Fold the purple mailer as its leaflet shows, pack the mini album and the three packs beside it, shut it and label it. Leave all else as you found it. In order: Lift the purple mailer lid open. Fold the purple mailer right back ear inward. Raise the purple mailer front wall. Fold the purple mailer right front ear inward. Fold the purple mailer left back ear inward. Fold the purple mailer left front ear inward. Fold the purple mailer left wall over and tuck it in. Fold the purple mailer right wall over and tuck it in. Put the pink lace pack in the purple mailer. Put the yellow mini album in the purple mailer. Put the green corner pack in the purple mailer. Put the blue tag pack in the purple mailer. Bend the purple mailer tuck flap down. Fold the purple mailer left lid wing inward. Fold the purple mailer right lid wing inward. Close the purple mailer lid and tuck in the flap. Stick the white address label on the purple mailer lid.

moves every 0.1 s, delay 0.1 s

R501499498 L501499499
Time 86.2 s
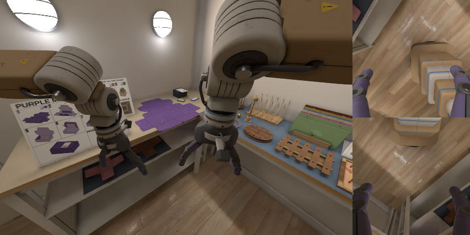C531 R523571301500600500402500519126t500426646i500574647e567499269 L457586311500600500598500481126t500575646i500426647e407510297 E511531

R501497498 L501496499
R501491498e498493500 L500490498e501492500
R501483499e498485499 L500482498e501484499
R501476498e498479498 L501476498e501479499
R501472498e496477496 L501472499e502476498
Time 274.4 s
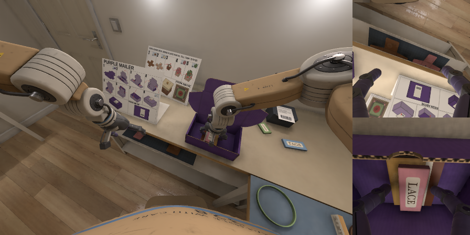C549 R547632331512596527409500542066t500459646i500542646e580533302 L453602315508596526400509500103t500560646i500441647e400512290 E500549

Rt500503500i500501501
hold
Ri500500501
Ri500499500
hold
Ri500498500
hold
Ri500497500
hold
Ri500497500
Ri500496500
R501497499
R500485498i500496500
R500470498t500494500i500503500
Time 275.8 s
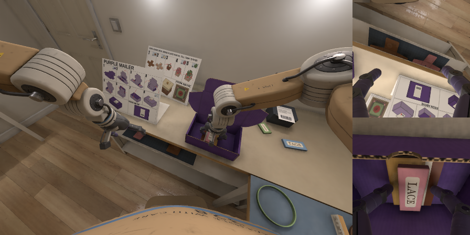C549 R547631331512596527409500542060t500461646i500539647e581531302 L453602315508596526400509500103t500560646i500441647e400512290 E500549

R503458497i500505500
R508453495500499499500e512467492
R527463491501497499500t500499500i500503500e528473488
R547476488501495499500e548482482
R560486485501494500500e561490475
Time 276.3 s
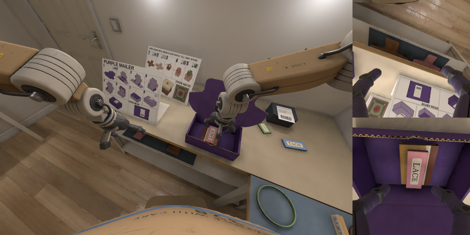C549 R554612329512595529408500539070t500456646i500543647e594518296 L453602315509596526400509500103t500560646i500441647e400512290 E500549

R563490484502493500500
R563491484502493499500
R562491484502494499500
R562491484502494499500
R563491485502494499500
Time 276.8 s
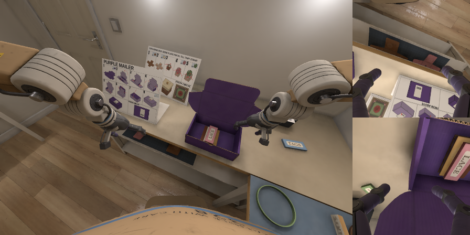C549 R590607321508594534404498526070t500456646i500543647e626520274 L453602315509596526400509500103t500560646i500441647e399512290 E500549

R562495490503493498500e541520441
R561500497503492498500
R554509512503491499500
R550518526503490499500e509523484
R541525538504490498500e500516506
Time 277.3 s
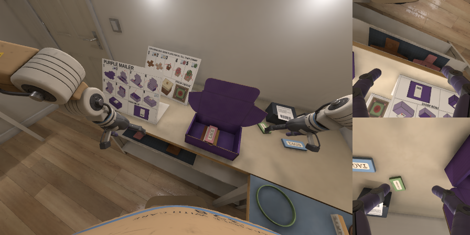C549 R617608323503592539401498513070t500456646i500543647e641532251 L453602315508596526400509500103t500560646i500441647e399512290 E500549

R531528542504491498500
R522524538504492498500
R515517529504494498500
R507509515
R501502505
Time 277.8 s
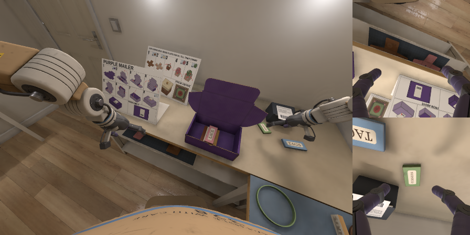C549 R631621340500590543400500500070t500456646i500543647e637535260 L453602315508596526400509500103t500560646i500441647e399512290 E500549

R497499501501499500500
R497498500
hold
hold
hold
R498498499
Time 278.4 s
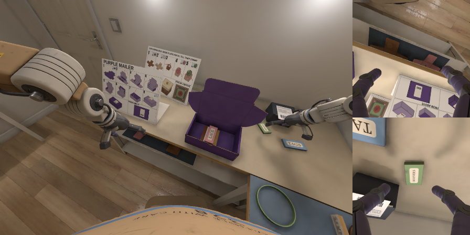C549 R631621341499590544400500499070t500456646i500543647e637535260 L453602315508596526400509500103t500560646i500441647e399512290 E500549

R497498499
hold
hold
hold
R497510502500501500500
R495522506500502500500
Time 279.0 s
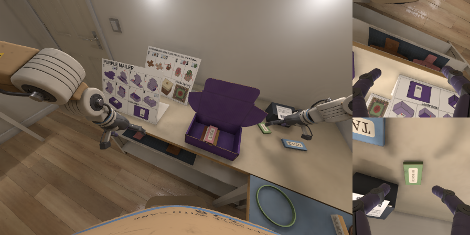C549 R630622342499590544400500499070t500456646i500543647e637536261 L453602315508596526400509500103t500560646i500441647e399512290 E500549

R495526508
R496524508
R497522507
R498519506
R499511504
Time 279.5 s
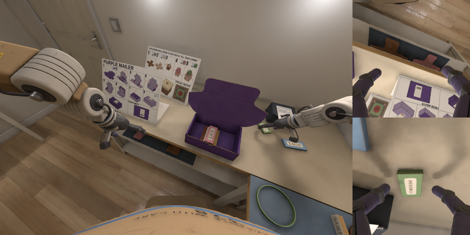C549 R628635346500590544400500500070t500456646i500543647e633542269 L453602315508596526400509500103t500560646i500441647e399512290 E500549

hold
R499499499500501499500
Rt500506500i500494500
Rt500512500i500488500
R500499499t500512500i500488500
